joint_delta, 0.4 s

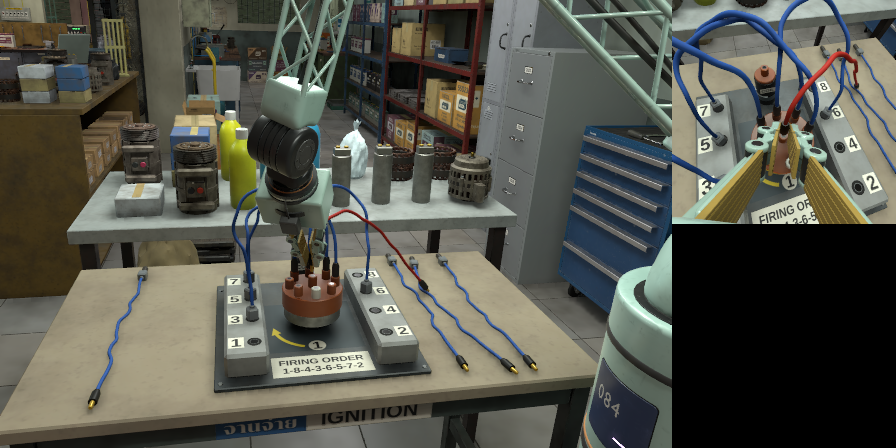R joints 25 43 122 -75 37 157, 539 -461 190, -21 -55 -81, -93 37 -1, 14. Torso joints 238. Base. Camera 675 586 655, -17 -92 -35, -99 17 3

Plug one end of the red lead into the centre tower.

R498512499490508513486 B500500500
